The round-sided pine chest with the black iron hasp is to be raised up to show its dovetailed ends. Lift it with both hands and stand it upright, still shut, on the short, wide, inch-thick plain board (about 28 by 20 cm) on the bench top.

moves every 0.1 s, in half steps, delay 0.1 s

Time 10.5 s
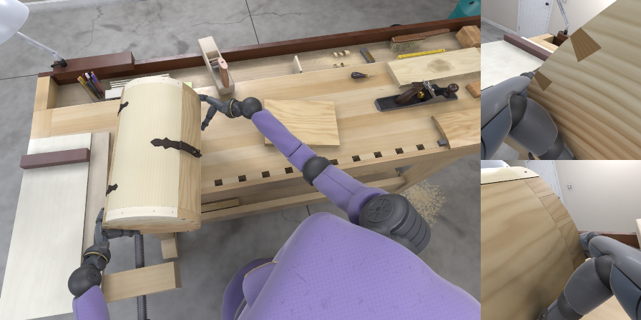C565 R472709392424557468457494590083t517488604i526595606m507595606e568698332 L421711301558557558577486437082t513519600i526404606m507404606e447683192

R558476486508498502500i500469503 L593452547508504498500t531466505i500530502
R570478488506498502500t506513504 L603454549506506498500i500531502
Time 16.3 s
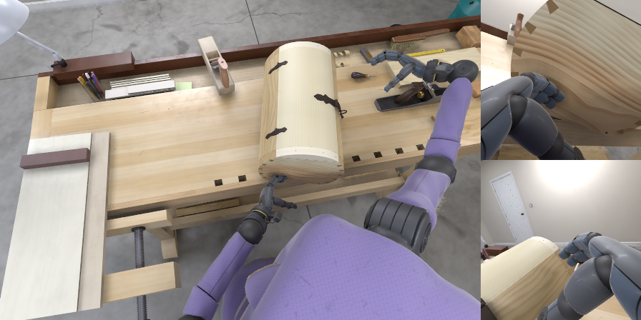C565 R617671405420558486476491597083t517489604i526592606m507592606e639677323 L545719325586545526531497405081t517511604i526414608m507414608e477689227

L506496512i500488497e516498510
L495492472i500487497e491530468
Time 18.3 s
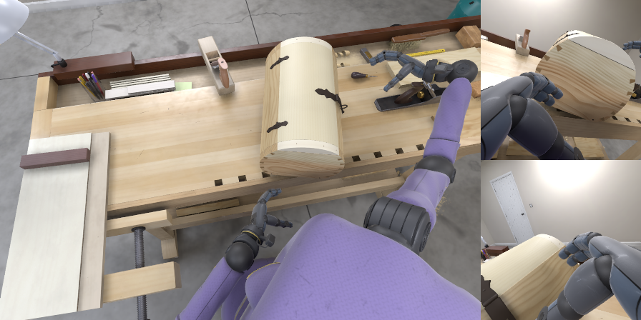C565 R616671405420558485476491597083t517489604i526592606m507592606e639677323 L537704306585545526531496405082t517511604i526408607m507408607e466695210

hold
hold
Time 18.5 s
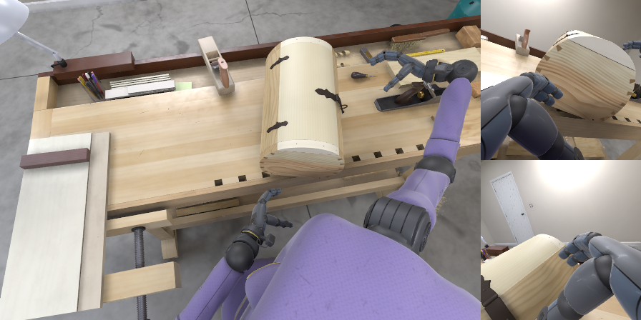C565 R617671405420558485476491597083t517489604i526592606m507592606e639677323 L537704306585545526531496405082t517511604i526408607m507408607e466695210

hold
hold
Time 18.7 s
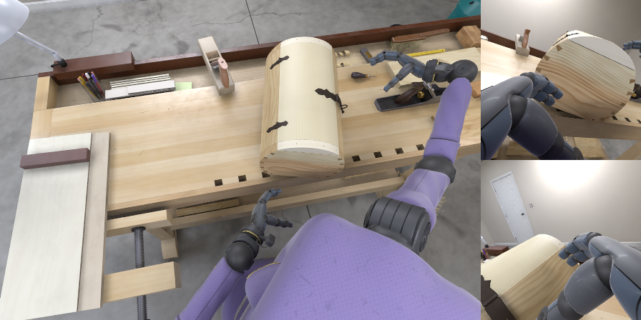C565 R617671405420558485476491597083t517489604i526592606m507592606e639677323 L537704306585545526531496405082t517511604i526408607m507408607e466695210

hold
hold
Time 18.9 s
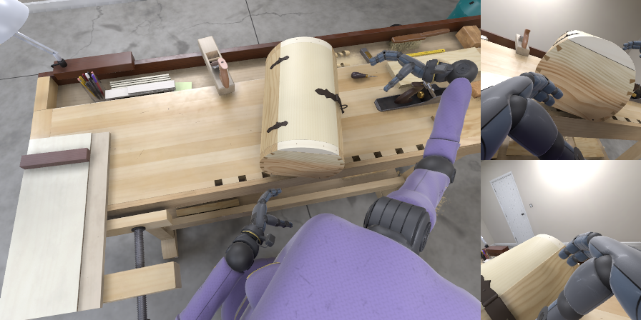C565 R617671405420558485476491597083t517489604i526592606m507592606e639677323 L537704306585545526531496405082t517511604i526408607m507408607e466695210

done
